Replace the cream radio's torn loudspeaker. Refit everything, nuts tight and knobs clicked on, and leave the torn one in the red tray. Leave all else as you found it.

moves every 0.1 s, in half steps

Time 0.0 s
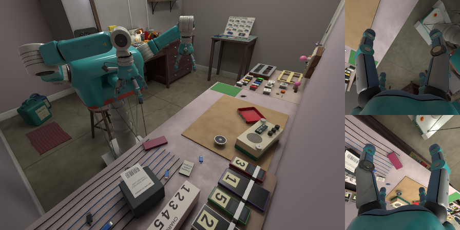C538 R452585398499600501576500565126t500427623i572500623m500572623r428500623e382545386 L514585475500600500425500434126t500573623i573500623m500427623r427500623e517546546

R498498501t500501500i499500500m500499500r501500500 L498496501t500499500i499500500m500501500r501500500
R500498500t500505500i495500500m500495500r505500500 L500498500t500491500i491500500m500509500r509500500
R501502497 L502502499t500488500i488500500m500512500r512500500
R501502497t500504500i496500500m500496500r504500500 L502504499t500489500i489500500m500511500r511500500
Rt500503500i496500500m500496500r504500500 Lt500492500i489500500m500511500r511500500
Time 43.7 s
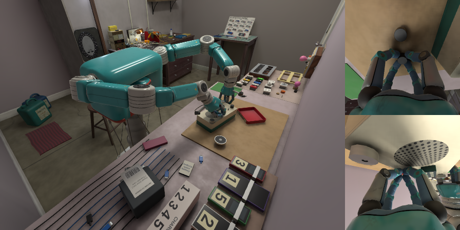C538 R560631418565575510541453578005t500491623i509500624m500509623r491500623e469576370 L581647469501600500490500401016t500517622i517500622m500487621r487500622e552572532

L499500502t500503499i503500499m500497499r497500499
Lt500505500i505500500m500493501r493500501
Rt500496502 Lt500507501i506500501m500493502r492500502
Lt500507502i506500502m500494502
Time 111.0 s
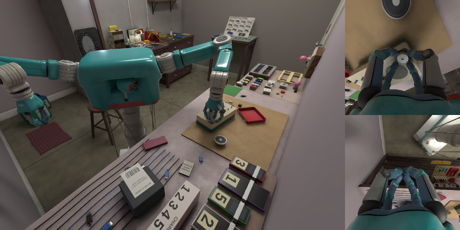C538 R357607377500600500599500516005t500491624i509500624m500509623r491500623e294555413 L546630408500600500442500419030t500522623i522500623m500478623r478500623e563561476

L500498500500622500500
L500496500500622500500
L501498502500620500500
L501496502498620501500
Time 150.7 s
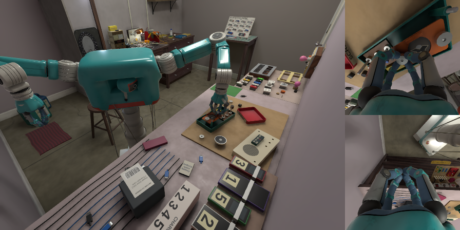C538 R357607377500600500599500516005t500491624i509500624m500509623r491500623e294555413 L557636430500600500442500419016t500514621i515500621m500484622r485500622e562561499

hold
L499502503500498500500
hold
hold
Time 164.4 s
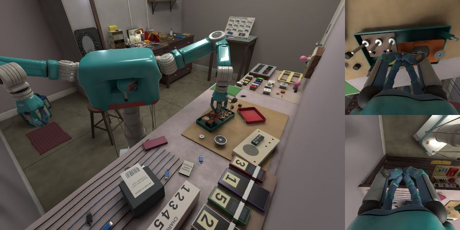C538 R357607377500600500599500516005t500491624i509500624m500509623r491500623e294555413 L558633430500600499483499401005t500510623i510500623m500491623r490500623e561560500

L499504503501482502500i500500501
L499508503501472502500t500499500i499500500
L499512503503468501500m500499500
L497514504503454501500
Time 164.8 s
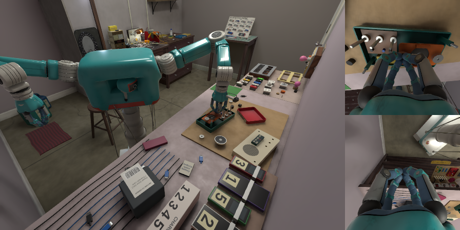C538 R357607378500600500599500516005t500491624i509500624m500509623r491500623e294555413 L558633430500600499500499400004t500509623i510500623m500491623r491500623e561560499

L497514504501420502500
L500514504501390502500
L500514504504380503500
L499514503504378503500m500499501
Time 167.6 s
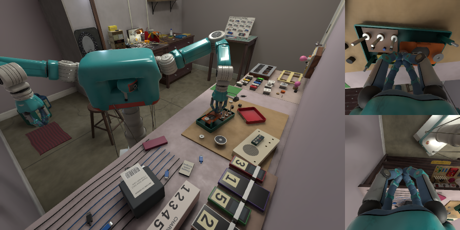C538 R357607377500600500599500516005t500491624i509500624m500509623r491500623e294555413 L557632430499600500488500401005t500510623i509500623m500491623r491500623e561560500

L499498503499622498500
L499498503500622500500
L500498500500622500500
L500498500498622501500
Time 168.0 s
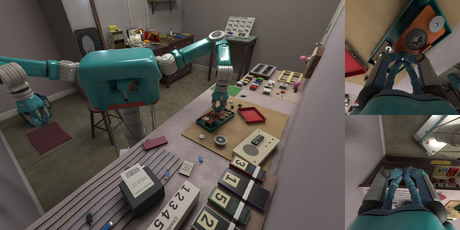C538 R357607377500600500599500516005t500491624i509500624m500509623r491500623e294555413 L557632430500600500414500448005t500510623i509500623m500491623r491500623e561560500

L500498500498620501500
L501498502499620498500
L500498500499622498500
L498498501500622500500
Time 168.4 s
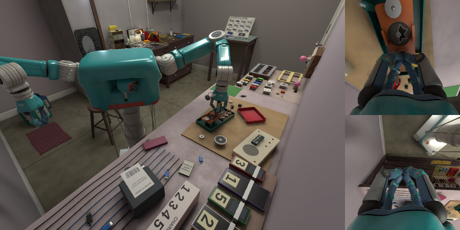C538 R357607377500600500599500516005t500491624i509500624m500509623r491500623e294555413 L557632430500600500406500535005t500510623i509500623m500491623r491500623e561559500

L498496501500622500500e503506501
L501498502498622501500
L500498500498620501500
L501502502499602498500
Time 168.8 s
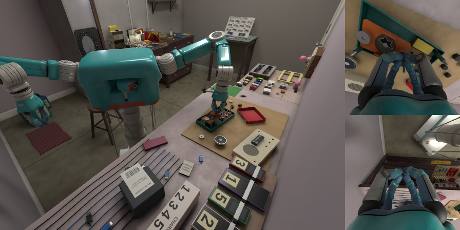C538 R357607377500600500599500516005t500491624i509500624m500509623r491500623e294555413 L557632430499600500469500595005t500510623i509500623m500491623r491500623e561560500

L499512503499558498500
L499516503500500500500
L499514503501436502500
L500514500503394501500
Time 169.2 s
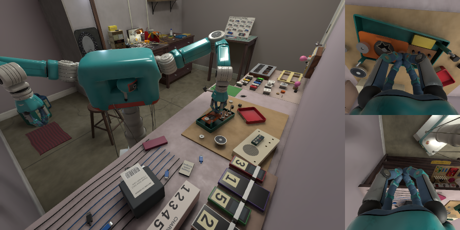C538 R356607378500600500599500516005t500491624i509500624m500509623r491500623e294555413 L557633430500600499474501596005t500509623i509500623m500491623r491500623e561560500

L501514502503380501500t500500501r500500501
L501514502501378502500m500500501
L503514501501376502500i501500501
L503514501501374502500
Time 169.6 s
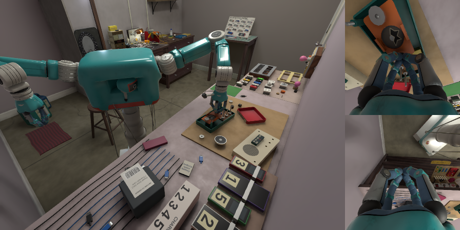C538 R356607378500600500599500516005t500491624i509500624m500509623r491500623e294555413 L557633430500600500409500541004t500509623i509500623m500491623r491500623e561560499

L503514501501374502500
L504514500502376499500
L505514502503376501500m500499501r499500501e504508498
L505514502503376501500
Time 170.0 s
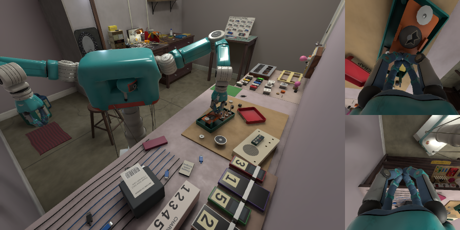C538 R356607378500600500599500516005t500491624i509500624m500509623r491500623e294555413 L557633430499600500411499454004t500509623i509500623m500492623r491500623e561560499

L506514503502376499500
L506514503502376499500
L506514503503376501500m500498501
L505514506503374501500
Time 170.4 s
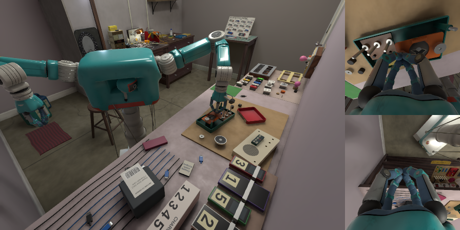C538 R356607378500600500599500516005t500491624i509500624m500509623r491500623e294555413 L557633429499600499480499402004t500509623i509500623m500492623r491500623e561560499

L505514506503374501500r498500501
L505514506503376501500
L504514507504376503500m500497501
L504514507504376503500
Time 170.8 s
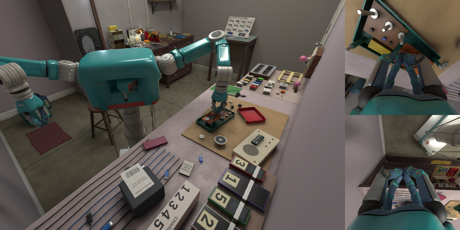C538 R356607377500600500599500516005t500491624i509500624m500509623r491500623e294555413 L557632429500600498565499424004t500509623i509500623m500492623r491500623e561559499

L502514508505374502500
L502514508505374502500
L500514509504376503500i502500501
L500514509504376503500t500501500e503508501
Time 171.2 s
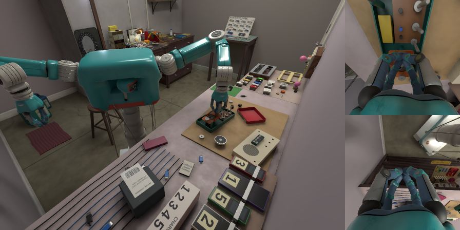C538 R357607377500600500599500516005t500491624i509500624m500509623r491500623e294555413 L558632429500600499600500504004t500509623i509500623m500491623r491500623e561559499

L499514507504376503500
L499514507504376503500
L498514505504376503500t500501501
L498514505504394503500
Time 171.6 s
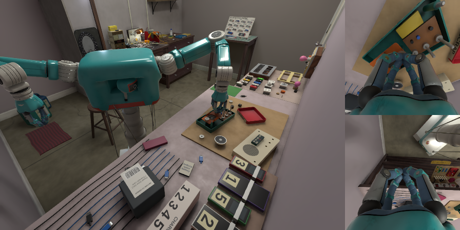C538 R357607378500600500599500516005t500491624i509500624m500509623r491500623e294555413 L558632430501600499568500573004t500509623i509500623m500491623r491500623e561560500

L498514505502440504500
L497514504501480502500i503500502m500498502
Lt500502501
hold
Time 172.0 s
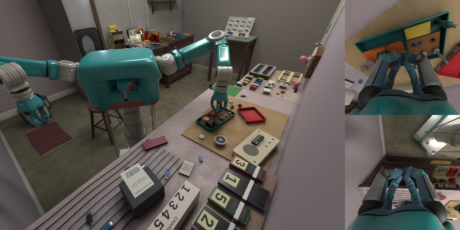C538 R357607378500600500599500516005t500491624i509500624m500509623r491500623e294555413 L558632430501600499537501593004t500509623i509500623m500491623r491500623e561560500

L499510503
L497500504
L499494503503518501500m500497501
L499494503500564500500i503500501
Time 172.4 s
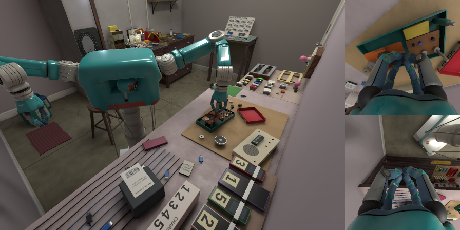C538 R357607377500600500599500516005t500491624i509500624m500509623r491500623e294555413 L558632430500600500547500588007t500510624i511500624m500489624r490500624e561560500

L499494503500602500500t500499500i501500500m500499500r501500500
L499496503500618500500i499500499m500501499r501500499
L500498500500620500500i498500499m500502499
L500498500497620499500
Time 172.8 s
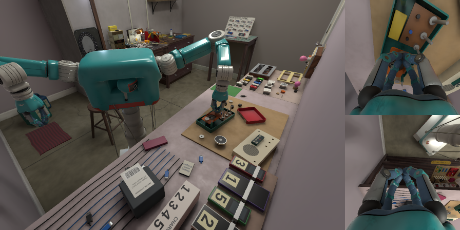C538 R357607377500600500599500516005t500491624i509500624m500509623r491500623e294555413 L557632430500600500598500522006t500509624i510500624m500490624r491500623e561559500

L500498500497622499500
L500498500500622500500
L500498500500622500500e504508500
L498498501499622498500
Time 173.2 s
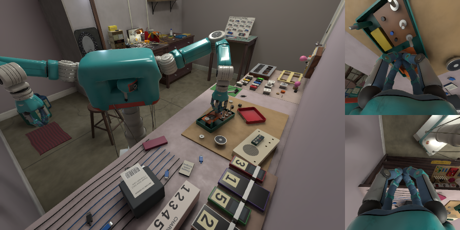C538 R357607377500600500599500516005t500491624i509500624m500509623r491500623e294555413 L557632430499600500577501437005t500509624i510500624m500490623r491500623e561560500

L498496501497622499500
L500498504500620500500
L501498502500620500500
L501498502499622498500
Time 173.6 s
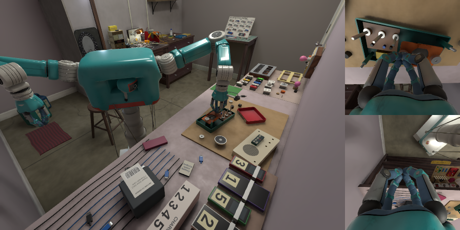C538 R357607377500600500599500516005t500491624i509500624m500509623r491500623e294555413 L557632430500600500499500400005t500509624i510500624m500490623r491500623e561560500

L500498500497622499500
L500498500498620501500
L501498502500620500500
L501498502499622498500
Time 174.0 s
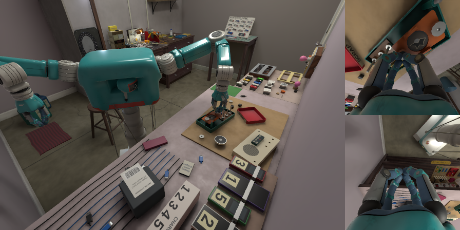C538 R357607377500600500599500516005t500491624i509500624m500509623r491500623e294555413 L558632430500600500421500439005t500509624i510500624m500490623r491500623e561560500

L498498501499622498500
L498498501500622500500
L500498500500622500500
L501498502498622501500e501506502
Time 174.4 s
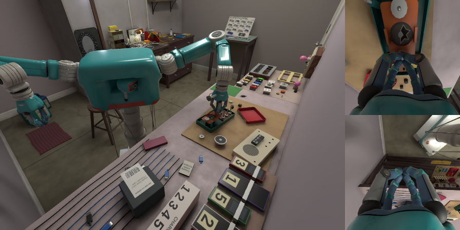C538 R357607377500600500599500516005t500491624i509500624m500509623r491500623e294555413 L557632430500600500403500524005t500509624i510500624m500490623r491500623e561559500

L501498502498620501500
L500496500499620498500
L498498501499622498500
L498498501500622500500
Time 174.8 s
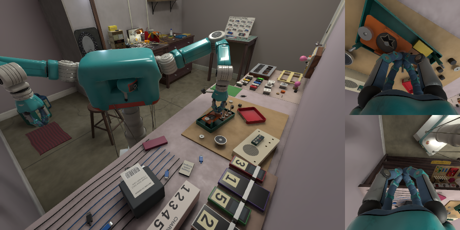C538 R357607377500600500599500516005t500491624i509500624m500509623r491500623e294555413 L557632430500600500459500591005t500509624i510500624m500490623r491500623e561560500

L501502502500602500500
L501512502500556500500
L498516501500500500500
L498514501500438500500
